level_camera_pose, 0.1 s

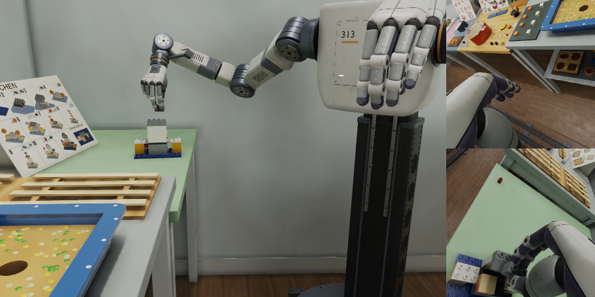R -220 217 1361, 0 100 0, -17 0 -99, 10, tips 15 32 124, 24 57 126, 6 58 125, -10 42 56, -22 42 51. L 204 65 506, 0 100 0, 64 0 77, 96, tips 15 12 123, 21 -106 124, 4 -106 125, -13 -107 122, -28 -104 102. Base. Camera 1150, 0 26 96, 100 1 0
R445554590500600500483500401010t500500500i500500500m500500500r500500500l500500500 L551516377500600500564500577096t500500500i500500500m500500500r500500500l500500500 B500500500

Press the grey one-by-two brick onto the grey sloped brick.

R443557583500600499498499400000t502519493i498490496m499491496r500499501 L551516376
